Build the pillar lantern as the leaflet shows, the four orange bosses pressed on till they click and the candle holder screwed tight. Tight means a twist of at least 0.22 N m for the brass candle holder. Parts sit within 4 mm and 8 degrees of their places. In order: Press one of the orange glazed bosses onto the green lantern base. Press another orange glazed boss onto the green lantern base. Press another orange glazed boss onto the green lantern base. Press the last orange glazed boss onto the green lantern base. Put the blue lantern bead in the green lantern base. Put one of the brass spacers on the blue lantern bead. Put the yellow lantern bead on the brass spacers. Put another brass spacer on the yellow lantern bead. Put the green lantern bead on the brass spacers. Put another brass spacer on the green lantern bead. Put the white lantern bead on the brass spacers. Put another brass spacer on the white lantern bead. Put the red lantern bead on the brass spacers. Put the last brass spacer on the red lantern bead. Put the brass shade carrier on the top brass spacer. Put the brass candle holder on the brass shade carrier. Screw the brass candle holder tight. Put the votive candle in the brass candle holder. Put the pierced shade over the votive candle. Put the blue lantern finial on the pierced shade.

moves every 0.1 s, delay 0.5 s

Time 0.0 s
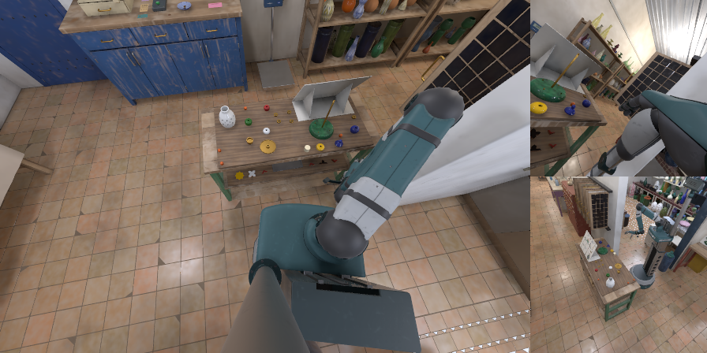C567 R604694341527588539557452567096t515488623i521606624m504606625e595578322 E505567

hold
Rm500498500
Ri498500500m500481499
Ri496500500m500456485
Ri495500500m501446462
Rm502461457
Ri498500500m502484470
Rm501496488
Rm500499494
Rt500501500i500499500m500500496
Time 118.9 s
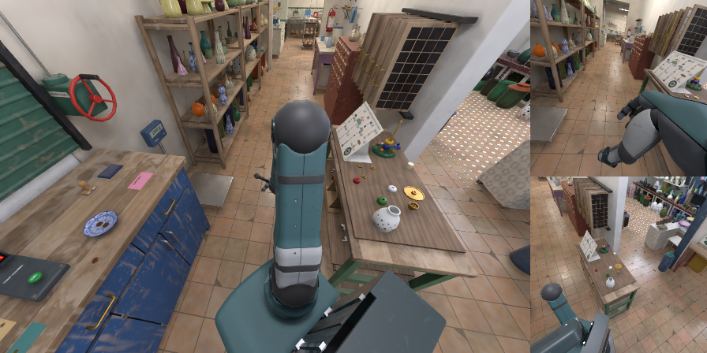C546 R505666395457587525552500586042t515508624i515585626m506543574e516543318 E463546

B528499468
B534499461
R501500501 B540499456
B545498449
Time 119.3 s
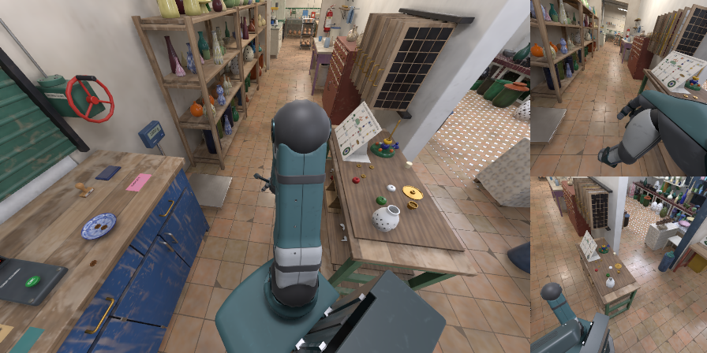C546 R504666395457587526552500586042t515508624i515585626m506543574e516543319 E463546

B550497441
B554497436
B559497432
R501501501500500500500 B562496428
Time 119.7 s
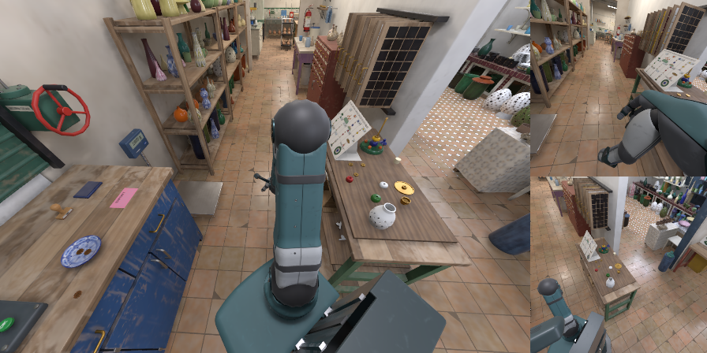C546 R504666395457587526552500586042t515508624i515585626m506543574e516543318 E463546

B564496424
R501500500 B567495421
B569495419
B570494418
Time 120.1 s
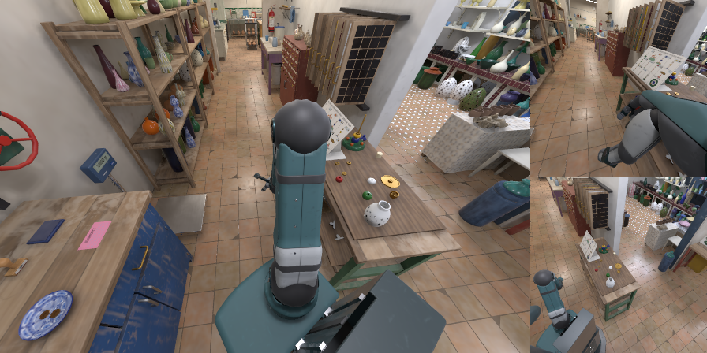C546 R505666396457587526552500586042t515508624i515585626m506543574e516543318 E463546

B570494418
B570494418
B570494419
B569494420
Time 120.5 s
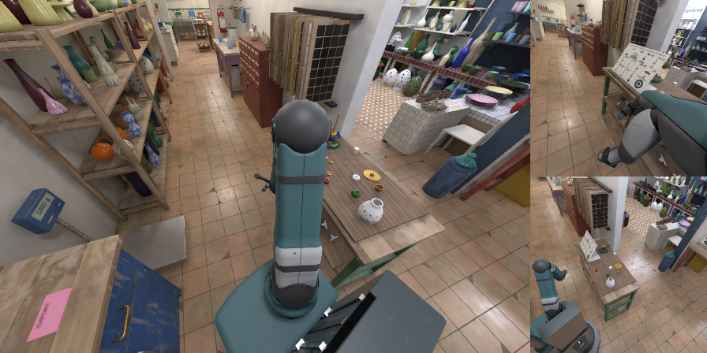C546 R505666395457587526552500586042t515508624i515585626m506543574e517543318 E463546

B568495422
B565495425
B561495428
B559495431
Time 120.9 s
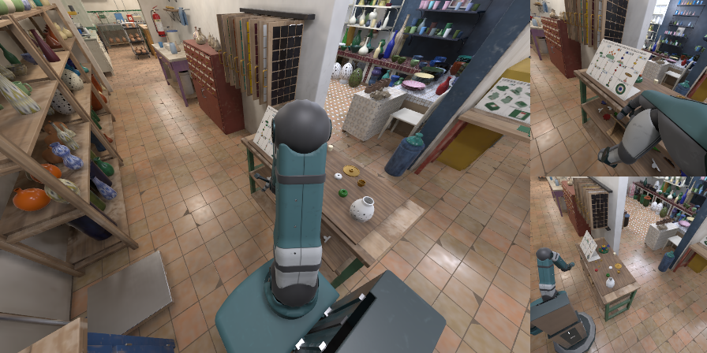C546 R505666395458587526552500586042t515508624i515585626m506543574e516543321 E463546

B555496437
B550496444
B546497449
B541497456
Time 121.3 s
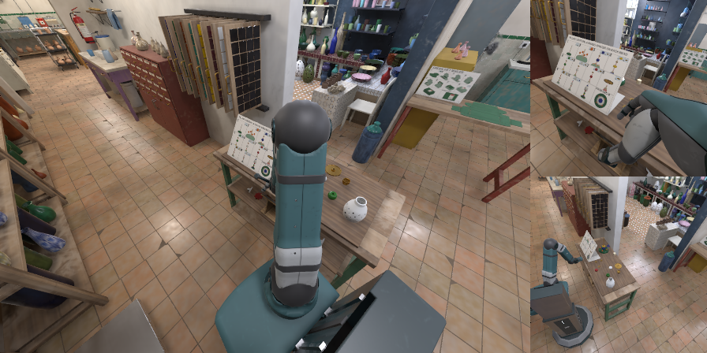C546 R505666395458587526552500586042t515508624i515585626m506543574e516543320 E463546

R500500500 B535498462
B529498470
B523499478
R500499499 B517499485
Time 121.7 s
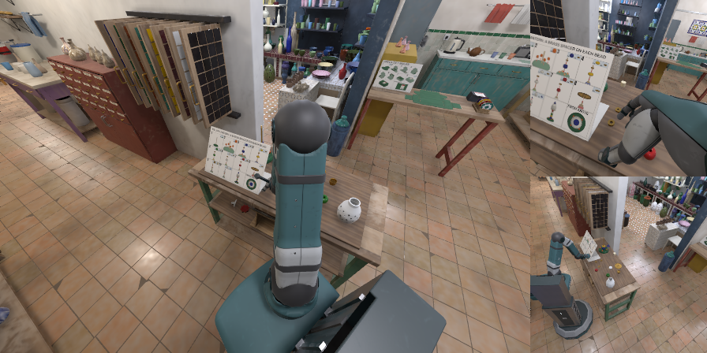C546 R505666395458587526552500586042t515508624i515585626m506543574e516543320 E463546

B511499491
B504499496
R500500499 B500499495
B499499485
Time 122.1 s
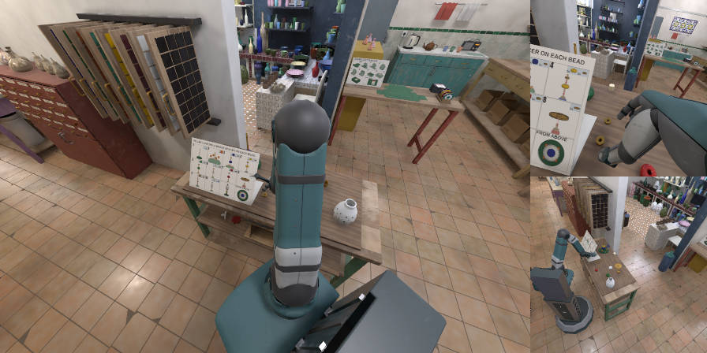C546 R505666395457587526552500586042t515508624i515585626m506543574e517543317 E463546

R500500500 B500499474
B500499465
R501500500 B500499457
B500499448
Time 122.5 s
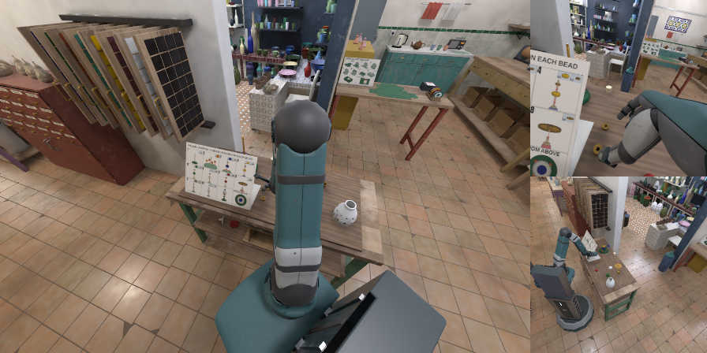C546 R505666395457587525552500586042t515508624i515585626m506543574e517543317 E463546

B500499441
R500500501 B499499435
B499499430
R501500500 B499499424
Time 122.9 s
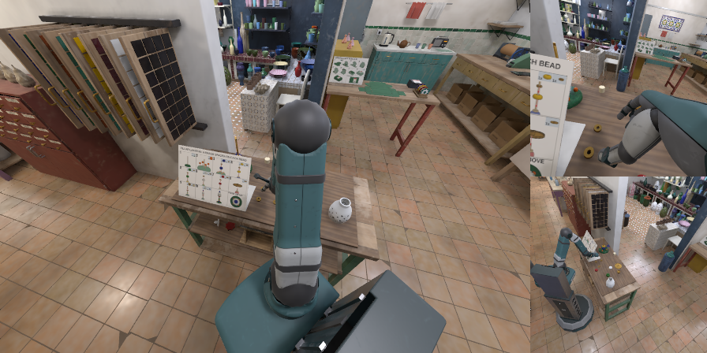C546 R505666395457587526552500586042t515508624i515585626m506543574e517543317 E463546

B499499422
B499499420
B499499419
B499499419
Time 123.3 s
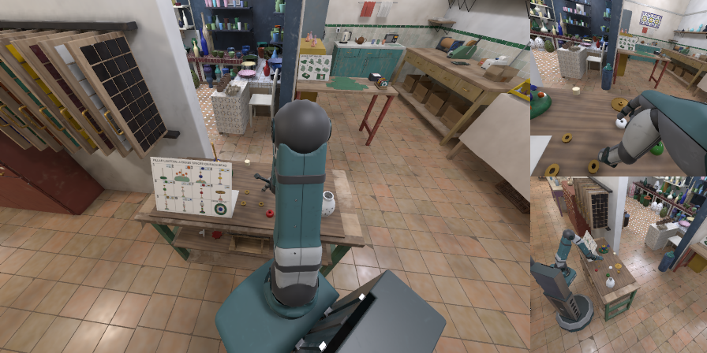C546 R505666395457587526552500586042t515508624i515585626m506543574e517543317 E463546

B499499422
B499499425
B499499429
B499499434
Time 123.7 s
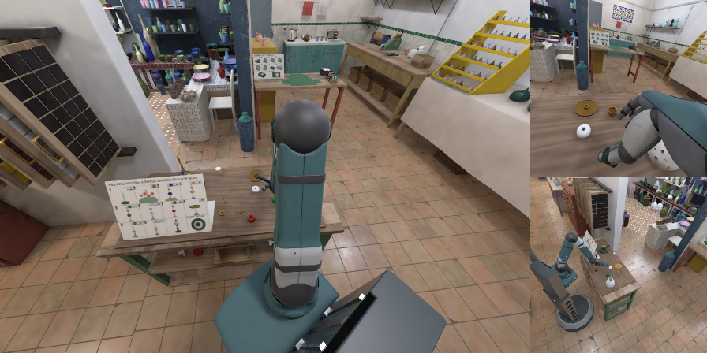C546 R505666395457587526552500586042t515508624i515585626m506543574e517543318 E463546

B499499441
B498499448
B498498457
B499498465
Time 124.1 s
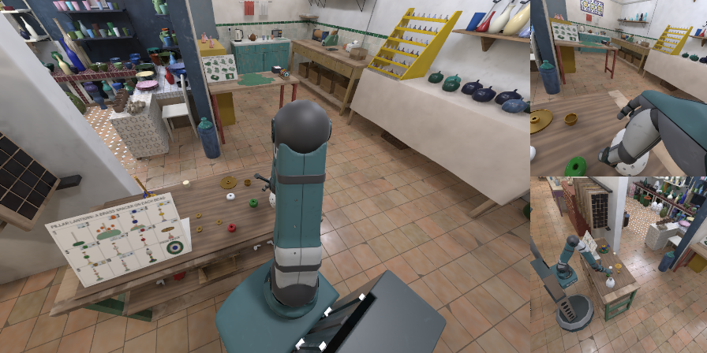C546 R505666395457587526552500586042t515508624i515585626m506543574e517543318 E463546

R500500500 B499498474
R499500500 B499498485
R499499499
hold
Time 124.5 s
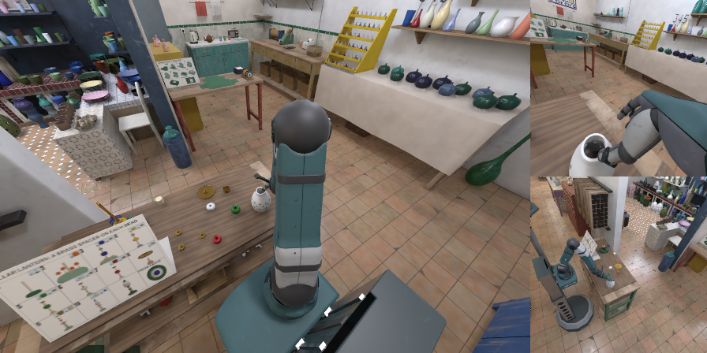C546 R505666395457587526552500586042t515508624i515585626m506543574e517543318 E463546

hold
hold
B500500500 E503501
E521503
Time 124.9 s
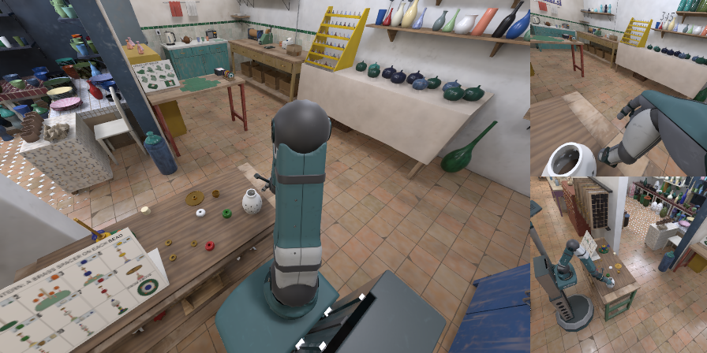C546 R505666395457587526552500586042t515508624i515585626m506543574e516543318 E463546

E551507
E584511
E610514
E621516
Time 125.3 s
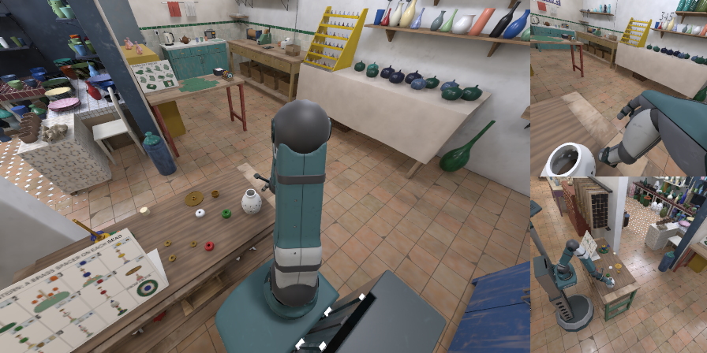C546 R505666395457587526552500586042t515508624i515585626m506543574e516543318 E463546

E615515
E592512
E557507
hold
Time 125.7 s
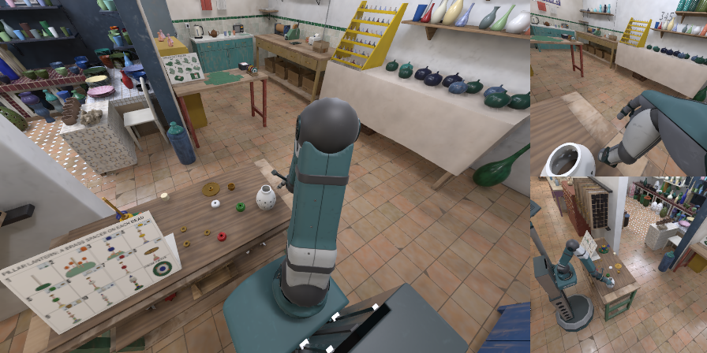C547 R533666392462587533566500575042t515508624i515585626m506543574e531542314 E473547

hold
hold
hold
hold
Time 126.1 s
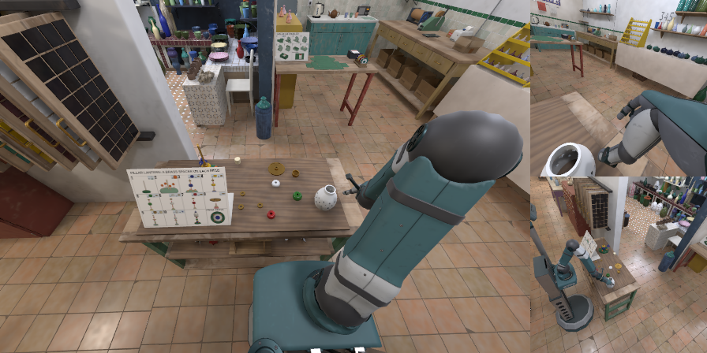C551 R606664359482587547593500536042t515508624i515585626m506543574e567541291 E501551

hold
R498494498
R495488497
R483484501499496500500
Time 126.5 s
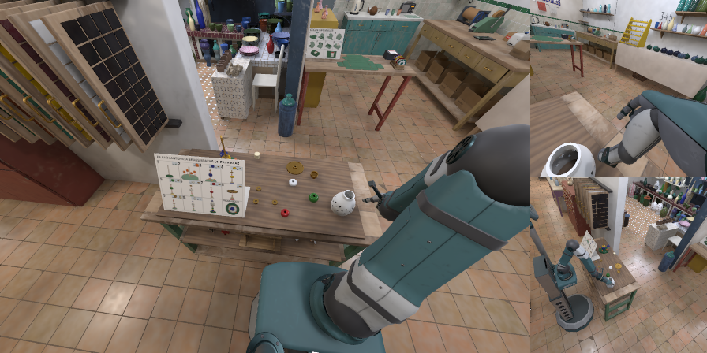C552 R618664348487587548596500526042t515508624i515585626m506543574e573541284 E507552

R470485507498492501500
R460494515498489501500
R455504522498486500500
R456515525499486500500
R456523525501487500500
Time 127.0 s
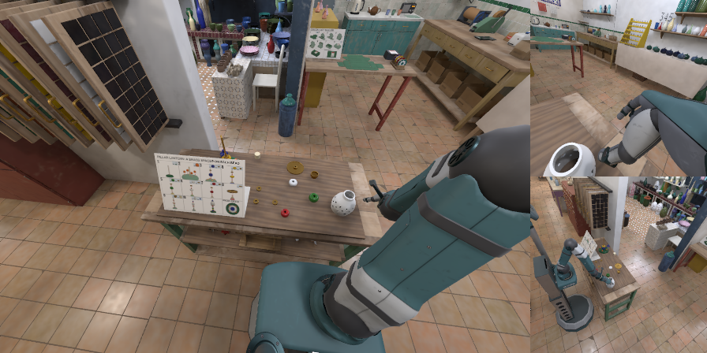C552 R616661348486587548596500527042t515508624i515585626m506543574e570539282 E507552

R457528523502488500500
R458532520502489500500
R462538517502490500500
R467542514502492501500
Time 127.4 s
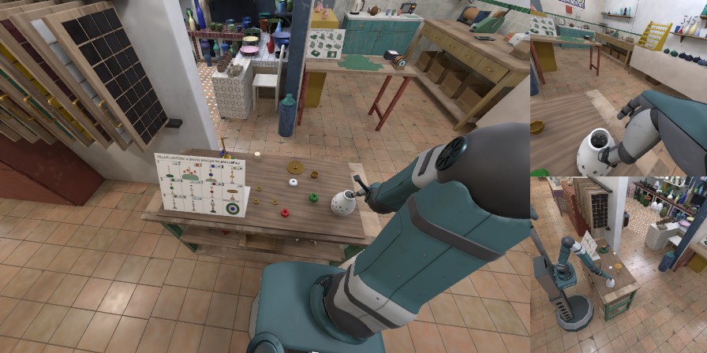C552 R597661356478588541589501546042t515508624i515585626m506543574e564538283 E507552

R472544511501494501500
R478543508501495501500
R485533505501497501500
R492521502
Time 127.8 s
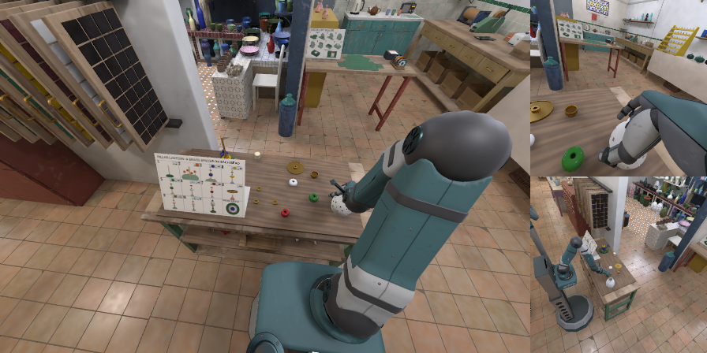C552 R580675364472588539580499560042t515508624i515585626m506543574e565546300 E507552

R497510500
R499503500
hold
hold
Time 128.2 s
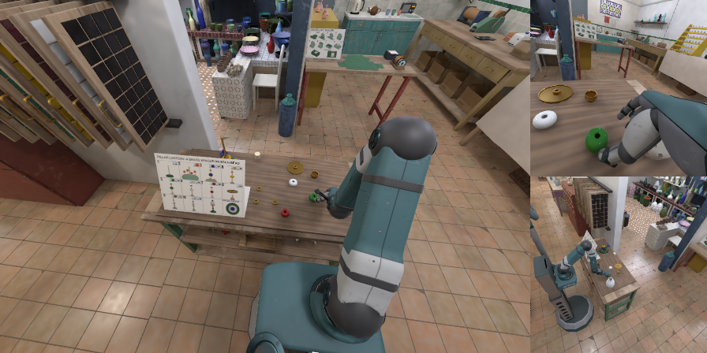C552 R571691367468587538576500565042t515508624i515585626m506543574e565557314 E507552

R498504504500499500500
R496509509500498500500t500505500i500496500
R495515513500498500500
R495518514500498500500t500505500i500496500
R496517510t500504500i500495500
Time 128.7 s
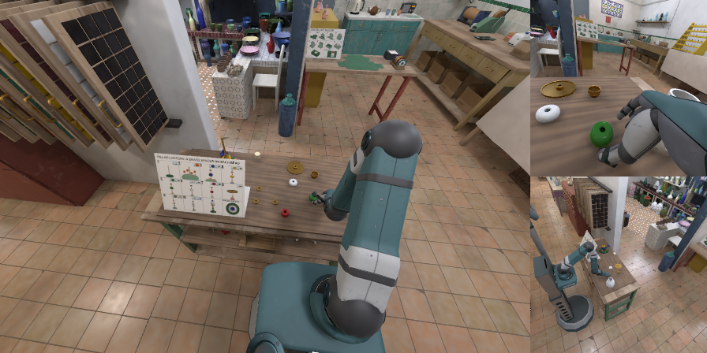C552 R570694367467587538576500566042t515508624i515585626m506543574e565563319 E507552

R498513505500499500500t500503500i500495500
R499507501t500503500i500495500
Rt500504500i500495500
Rt500504500i500499500
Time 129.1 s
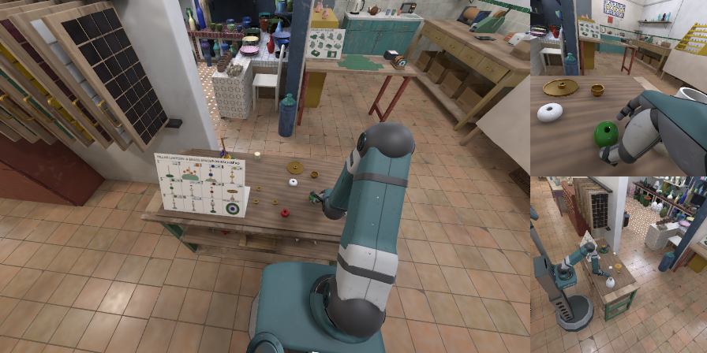C552 R569698371467587537574500567037t515511624i515582626m506543574e565566322 E507552

Rt500501500i500497500
Rt500506499i500492499m500500499
Rt501511499i501487498m500500497
Rt501513498i501486497
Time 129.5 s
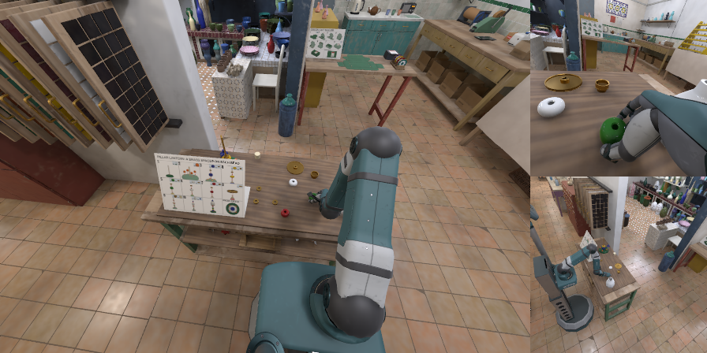C552 R567704374466587537573500568030t515515624i515577626m506543574e565572326 E507552

Rt501514498i502485497m500500497
R500499500m500500497
R498493501t501515498m500500497
R493485504500498500500m500500497
R483475509500495500500
R473468513500493500500m500500497
R466466517500491500500
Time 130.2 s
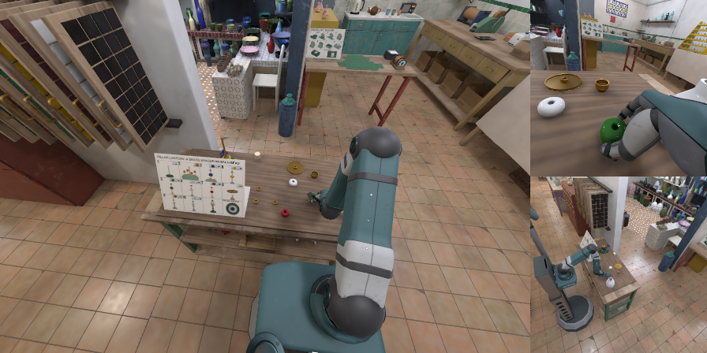C552 R567704373466587537573500568027t515517624i515574625m506543570e565572326 E507552

R461466519500491500500m500500497
R458467520500490500500
R457468521500490500500
R457469521500491501500i501486497m500501499
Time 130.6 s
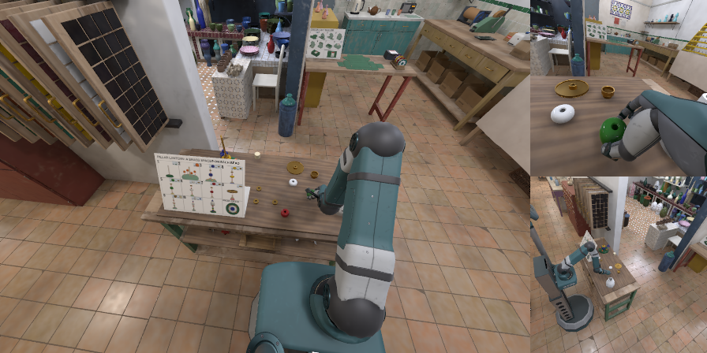C552 R562696376464587535570500572027t515517625i516574625m506544567e562566323 E507552

R457470521500491501500
R456471521500491500500
R455472521500491500500
R455471520500492500500
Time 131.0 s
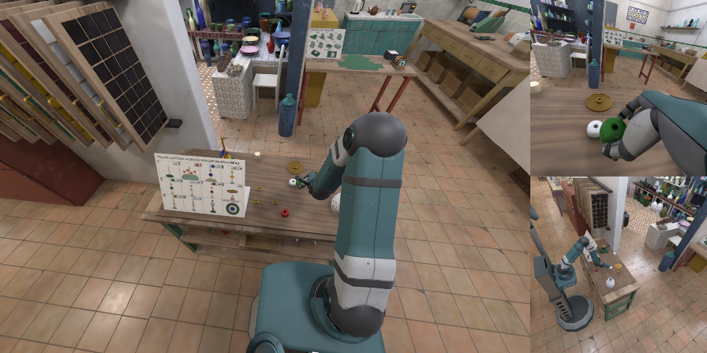C552 R546682384460587529559500581027t515517625i516574625m506544564e552556315 E507552

R456471520500492500500
R457470520500493500500
R457470520500493501500
R457469520501493501500
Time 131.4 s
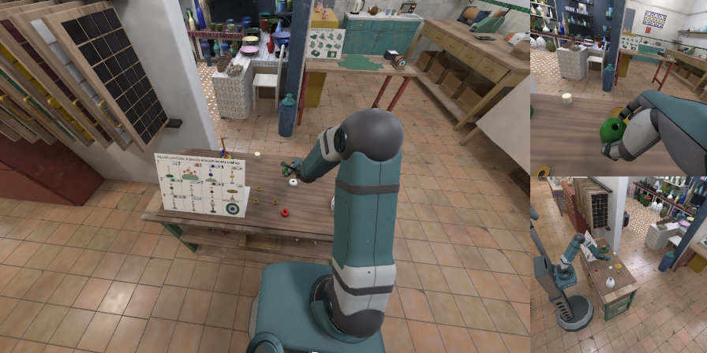C552 R528669393456587524548500588028t515517625i515574625m506544563e544550309 E507552

R457469520501493500500
R457470520500494500500
R457470520500494501500
R457471520501494501500
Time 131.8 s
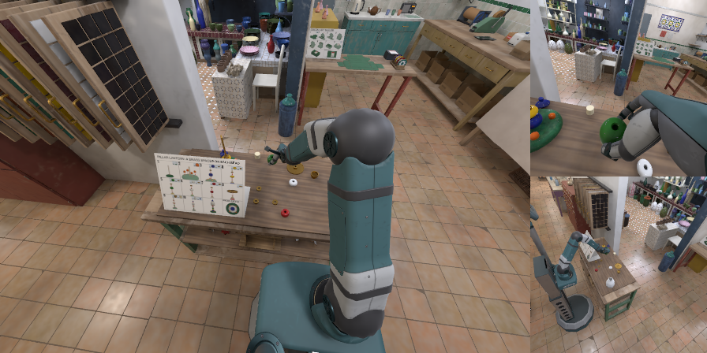C552 R507655403454587517536501593028t515517625i515574625m506545563e537548305 E507552

R456472520501494500500
R455475521500494500500
R454481522500495501500
R456492521500495501500
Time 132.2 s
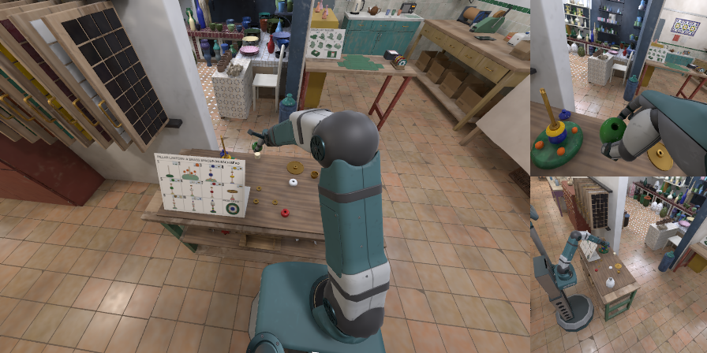C552 R491643411452587513528501596028t515517625i515574625m506545563e533549305 E507552

R460502519501496501500
R473510513501497501500
R487513506
R496508501
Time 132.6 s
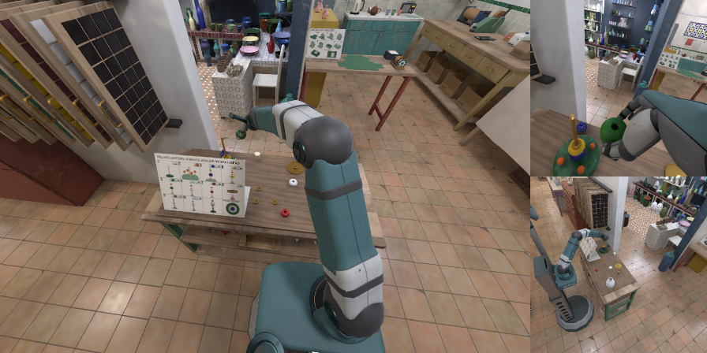C552 R472632420452587509519500598028t515517625i515574625m506545563e527554309 E507552

hold
hold
hold
hold
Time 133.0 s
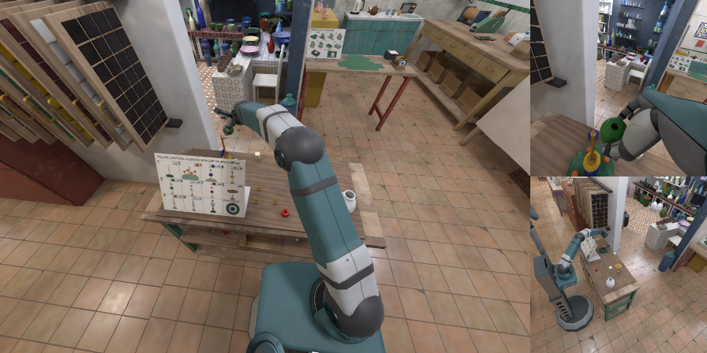C552 R458634427451587507514500599028t515517625i515574625m506545563e519565317 E507552

hold
hold
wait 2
R494500502500499500500
R487501504500498500500
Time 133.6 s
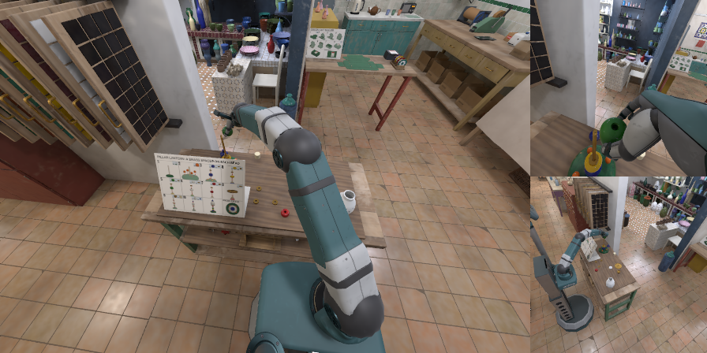C552 R457635427450587507514500599028t515517625i515574625m506545563e518567318 E507552

R482503505500498500500
R480502506500498500500
R484503505500498500500
R490505503
R495507501
R499508500
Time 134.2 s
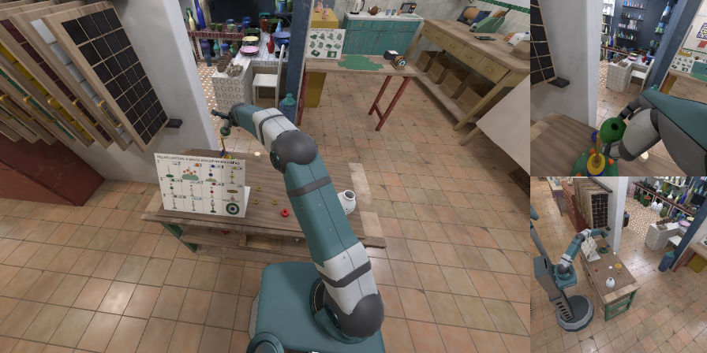C552 R452636429450587506512500599028t515517625i515574625m506545563e516570320 E507552

R500512499
R500518500
R500525500
R501531500
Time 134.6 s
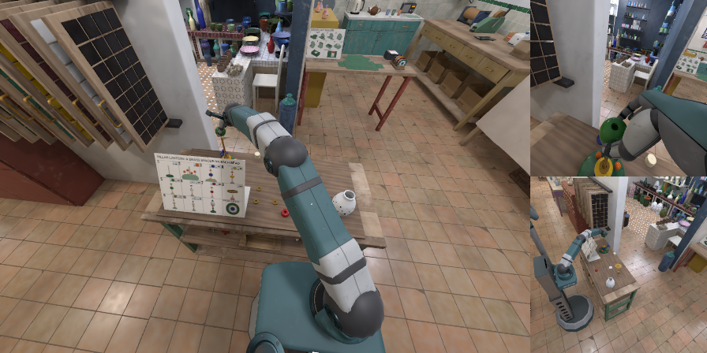C552 R447638430450587505510500599028t515517625i515574625m506545563e514575322 E507552

R501539500
R501546500
R500546500
R500540500
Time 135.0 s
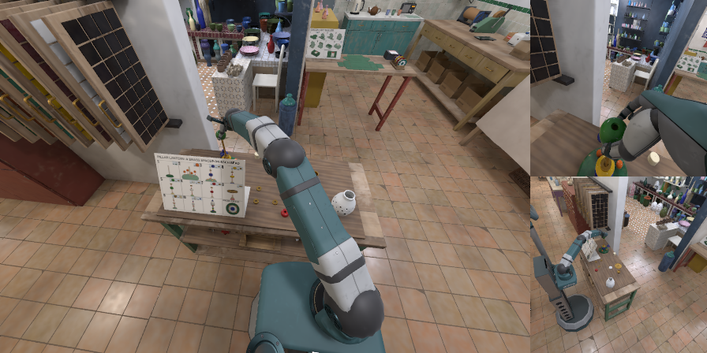C552 R447645430450587505510500599028t515517625i515574625m506545563e513577323 E507552

R501528500
R501519500
R501512500
R500508500
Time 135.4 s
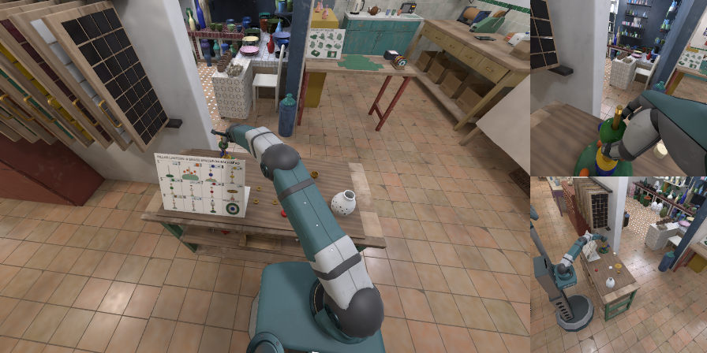C552 R447665430450587505510500599028t515517625i515574625m506545563e511586326 E507552

R500503500
hold
hold
Rt502513498i501489499
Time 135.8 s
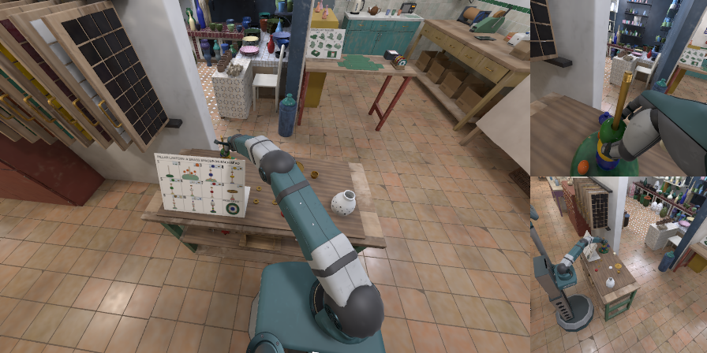C552 R447675430450587505510500599028t515517625i515574625m506545563e510592328 E507552

Rt501505500i500499501m500500501
Rt500489502i500511502m500499505
Rt500480501i500526499m500500506
Rt500475498i500527497m500500506
Rt500481496m500500506
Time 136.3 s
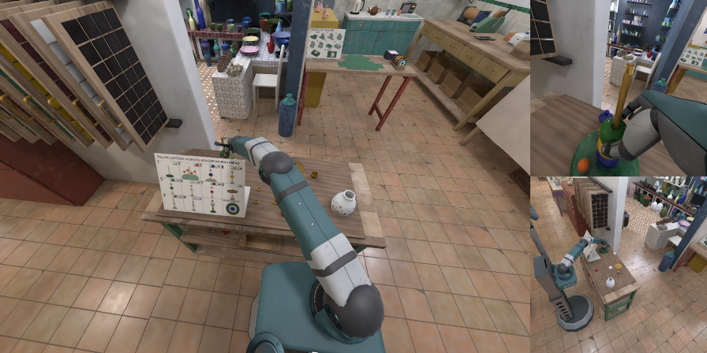C552 R447676430450587505510500599028t515517625i515574625m506545563e510593328 E507552

Ri500507498m500500505
hold
hold
hold
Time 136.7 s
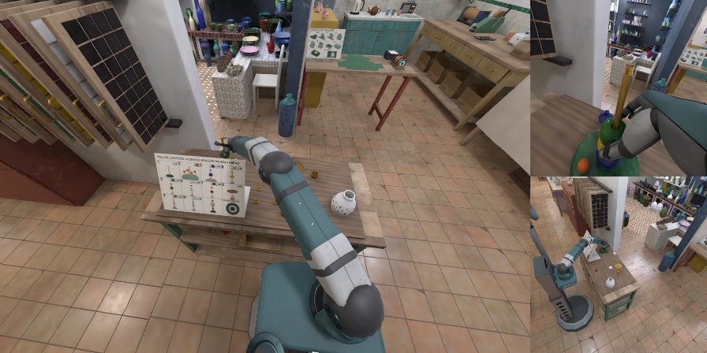C552 R447676430450587505510500599045t515506627i515588627m506544567e510593328 E507552

hold
hold
hold
hold
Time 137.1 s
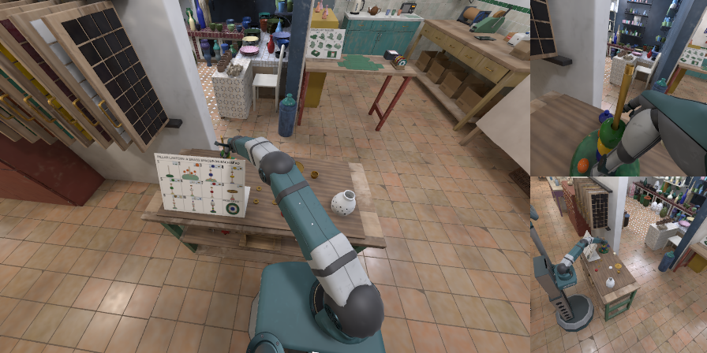C552 R447676430450587505510500599072t515488623i515606624m506544574e510593328 E507552

hold
R505495500t500516502i500490502
R513490499498502499500t500518499i500488502
R527490499495504498500t500515496i500487500
R540493498492506497500t500511489i500489493
R548501494492508498500t501511485i500489487
R550508489494508499500t501511488i501489484
R550513483496508500500t500506493i501491489
R548515479498508501500i501497495
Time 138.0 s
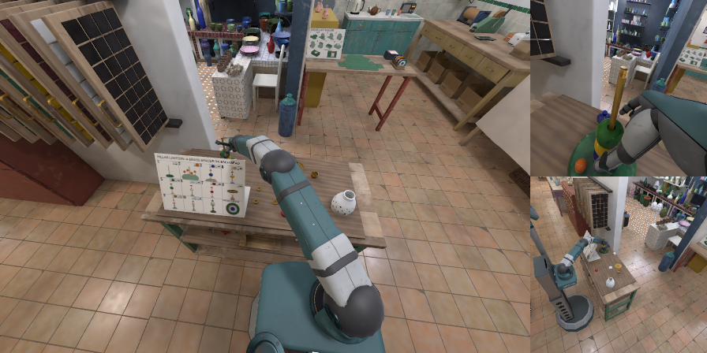C552 R451673430451587504512502599051t515503623i515595626m506544574e513588328 E507552

R547516475500508502500t500501499i500501500
R545517473502508502500i500499500
R541519470502506502500
R534521466502504501500
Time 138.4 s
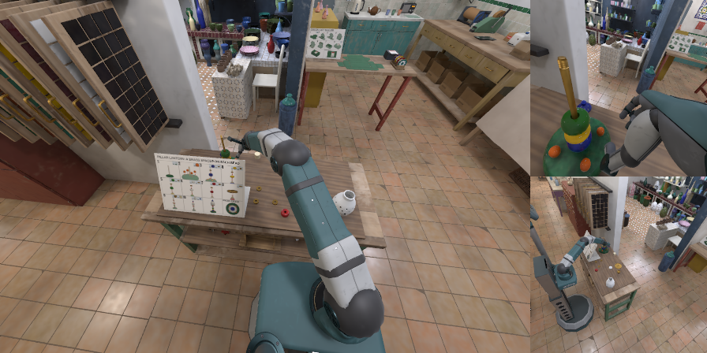C552 R469674427453588501522511597031t516516609i515580613m506544574e519581327 E507552

R522525461503500499500
R510529458504496498500
R501532459505495498500
R497531464505494498500
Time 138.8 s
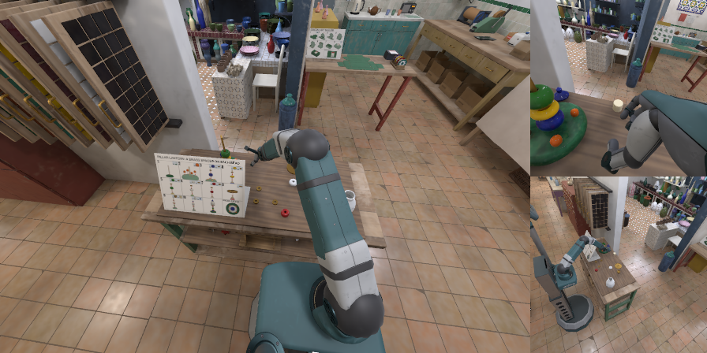C552 R489681417451587507533511594027t516518607i516577608m506544574e526572325 E507552

R496524475504495499500
R497517486502497499500
R498509494
hold
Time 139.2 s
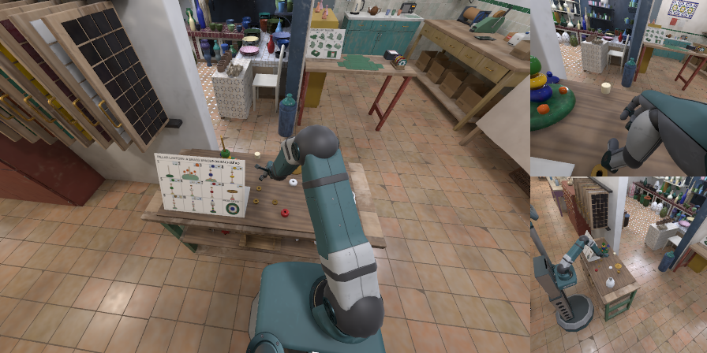C552 R499693398451586513533505594026t516519606i516575608m506544574e528570324 E507552

hold
hold
R497501501
R495504503
